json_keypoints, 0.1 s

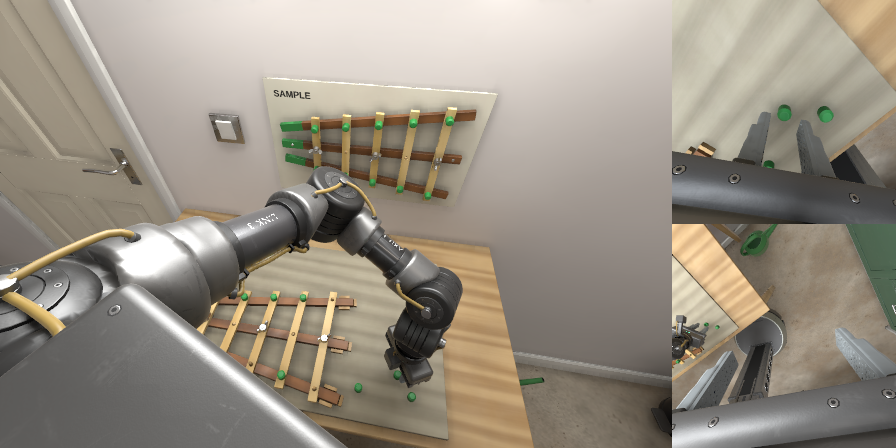R 453 -359 539, 0 0 -100, 0 -100 0, 110. L 390 44 61, 0 0 -100, -64 -77 0, 31. Base. Head 33 47. Camera 118 43 782, 58 37 -73, 54 -84 0
{"right": {"points": [453.3, -358.9, 658.9, 453.3, -293.8, 538.9, 453.2, -423.8, 538.8]}, "left": {"points": [389.8, 43.9, 181.0, 373.6, 24.7, 60.9, 406.2, 64.1, 61.1]}, "base": [0.0, 0.0, 0.000], "head": [0.571, 0.813]}

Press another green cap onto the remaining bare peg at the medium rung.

{"right": {"points": [453.3, -358.4, 659.0, 453.3, -293.4, 539.0, 453.3, -423.4, 539.0]}, "left": {"points": [389.6, 44.2, 162.3, 373.4, 24.8, 42.3, 406.0, 64.2, 42.4]}, "base": [0.1, 0.0, 0.000]}
